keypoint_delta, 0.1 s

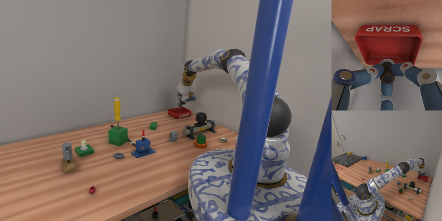R 107 417 1313, -12 88 46, -99 -14 0, 13, tips 0 -13 146, 13 8 146, -14 8 145. Base. Camera 506, 1 34 94, 100 -4 0

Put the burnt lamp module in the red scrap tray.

R495509510515497510483492510t500530479i463478466m535481470 B500500500
